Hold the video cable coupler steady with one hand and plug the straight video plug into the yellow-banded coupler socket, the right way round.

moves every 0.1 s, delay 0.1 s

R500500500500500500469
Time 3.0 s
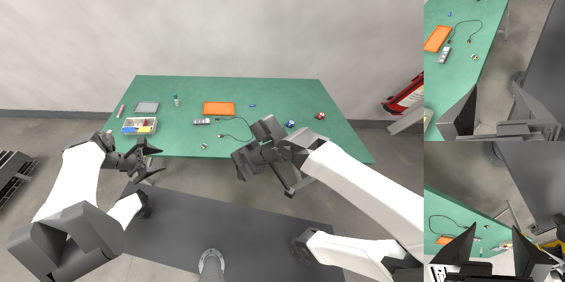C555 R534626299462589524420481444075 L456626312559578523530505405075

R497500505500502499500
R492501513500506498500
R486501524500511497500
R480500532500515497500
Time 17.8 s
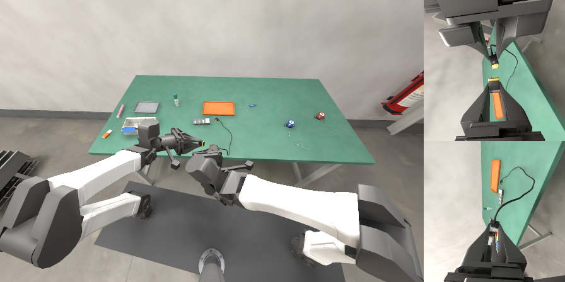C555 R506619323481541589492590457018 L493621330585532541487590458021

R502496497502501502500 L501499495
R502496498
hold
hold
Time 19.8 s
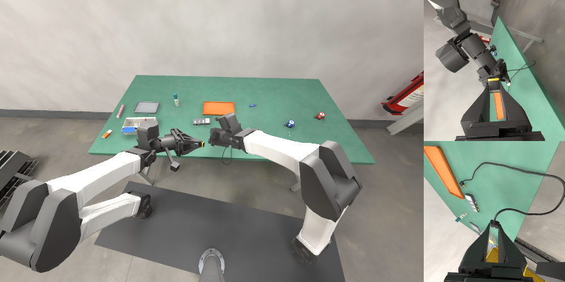C555 R512648354452572551478547414018 L493621330586531542487591460021

R487527515481501511500
R488526513482501511500
R490525511482501511500
R492524509483501511500
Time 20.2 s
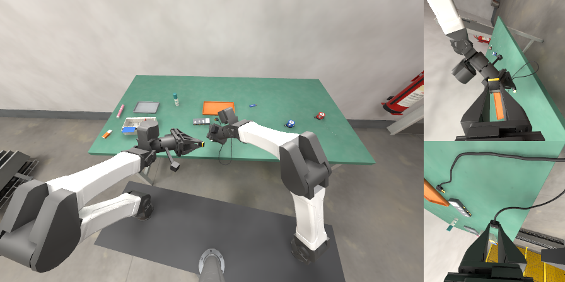C555 R507656359442573535473523406018 L493621330586531542487591460021

R495523507484501509500
R497522506486501508500
R498523505490501506500
R499524504494501505500
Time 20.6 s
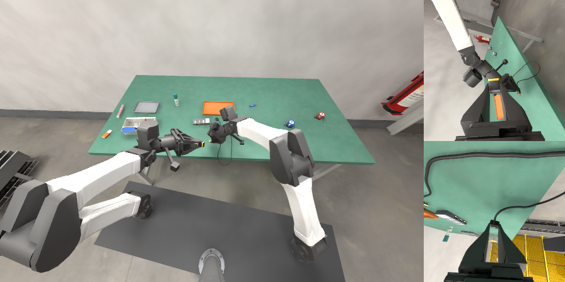C555 R504663362434571523471504404018 L493621330586531542487591460021

R500524500496501502500
R501522498497500501500
R502519496
R502517495497500500500
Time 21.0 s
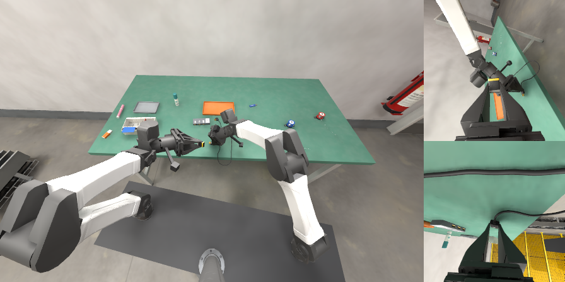C555 R504669362432570521471500404018 L493621330586531542487591460021

hold
hold
hold
R501512497498500500510
R499512499498500500509
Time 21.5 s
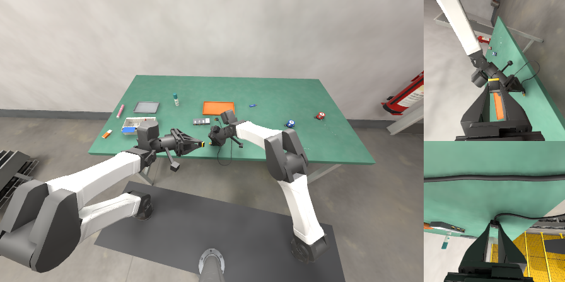C555 R504670362432570521471500404018 L493621330586531542487591460021

R498512500499500500500
R497511502500500500500
R497508505501501500500
hold
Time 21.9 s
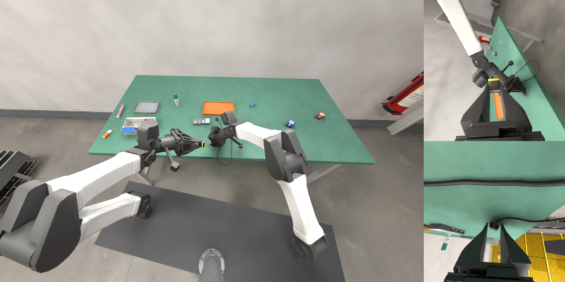C555 R504672362432571520471500404027 L493621330586531542487591460021

R498508505
hold
hold
hold
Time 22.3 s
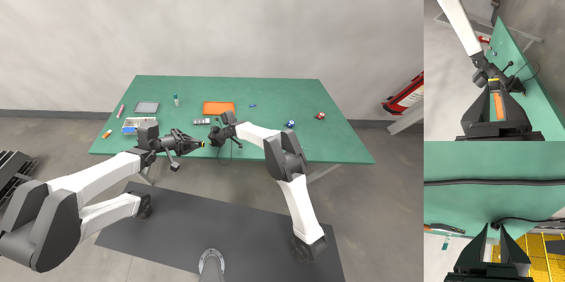C555 R504672363432570521471500404027 L493621330586531542487591460021

R498509503501500500473
hold
hold
hold
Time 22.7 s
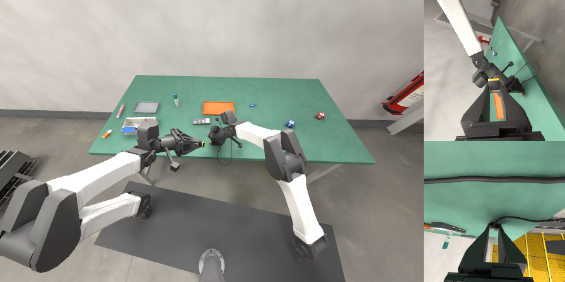C555 R503671363432570522471501404018 L493621330586531542487591460021

R500499501500500499500 L501500499499501500500
R500480502502500499500 L500501504
R501468501506499497500 L500502507498502501500
R503465499512500493500 L500501508498502501500
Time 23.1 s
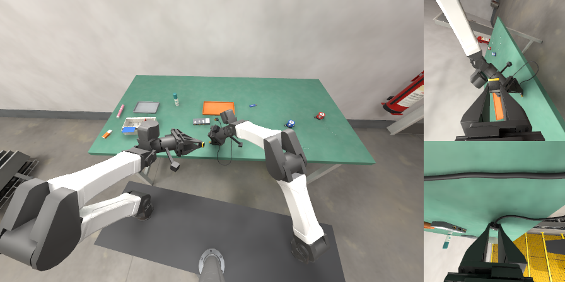C555 R504669363432570522471501404018 L493622330586532541487590458021

R504465498518500491500 L499499508499502501500
R505467496520500489500 L499500508499502501500
R507468496521500489500 L499502509498503501500
R508472495521501489500 L499503510497503501500
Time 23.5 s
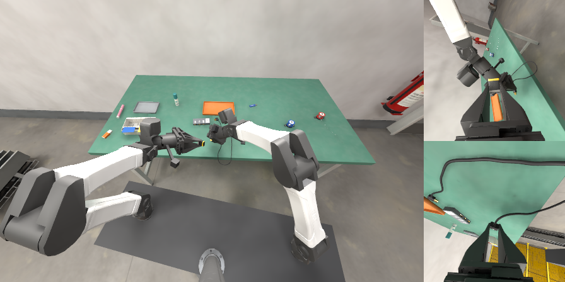C555 R506661362442573535472522407018 L493623332586534538484588456021

R511475492520501489500 L499503510497503501500
R513475490519502488500 L499504510497503501500
R516473488519502488500 L499504510497503501500
R518470487519503489500 L498504509497503501500
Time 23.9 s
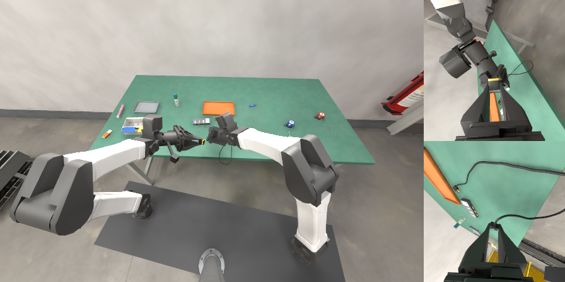C555 R510653359454571553475547415018 L493625336587537533481586453021

R515469484519503489500 L498503508
R508468482520504489500 L498503508498502500500
R498467477520504489500 L499503508498502500500
R489467472519505490500 L498502508498503500500
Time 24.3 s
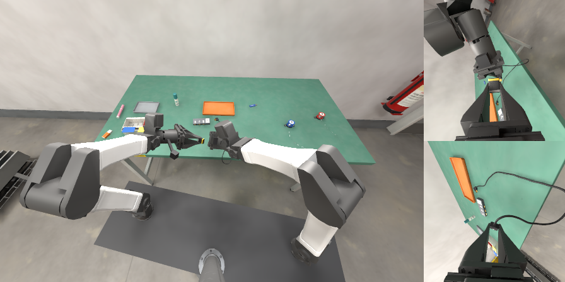C555 R515644352467563570480568430018 L492627338587539530479584450021

R485466470519505491500 L498502507498503500500
R484466469518506493500 L498502506498502499500
R488468471517506494500 L499502506
R491470472515505496500 L499501506499502499500
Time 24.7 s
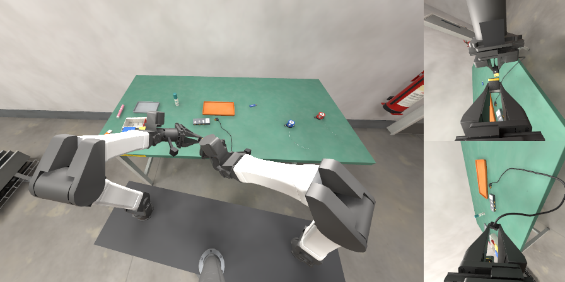C555 R509634342479549584485584447018 L492629340588540527478582448021

R494474475512504497500 L499500507
R497478479510504499500 L499499506500502500500
R499484485507503499500 L499500504499501500500
hold
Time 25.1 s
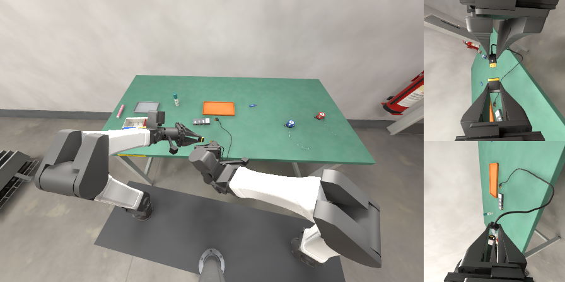C555 R506627333485539591486590459018 L492629341588541525477582447021

hold
R501494498
R501494499502500501500
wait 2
R495497500503501497500
